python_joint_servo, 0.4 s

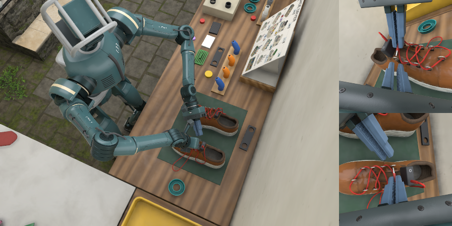R joints 112 26 -135 89 -73 29 -46, 580 -102 125, 37 33 -87, 90 9 42, 3. L joints 67 30 -90 94 -156 21 0, 570 -35 112, 60 -69 -41, -69 -17 -70, 8. Torso joints 395. Base. Camera 676 -530 1392, -20 38 -90, 90 43 -2
right.servo_j([1.951, 0.456, -2.348, 1.560, -1.271, 0.499, -0.807])
right.gripper.move(0.003)
left.servo_j([1.177, 0.526, -1.578, 1.635, -2.722, 0.368, -0.004])
left.gripper.move(0.008)
torso.move(0.395)
base.move(0.000, 0.000, 0.000)

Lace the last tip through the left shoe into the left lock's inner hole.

right.servo_j([1.903, 0.455, -2.292, 1.541, -1.338, 0.528, -0.767])
right.gripper.move(0.000)
left.servo_j([1.568, 0.410, -2.036, 1.504, -2.067, 0.114, -0.107])
left.gripper.move(0.009)
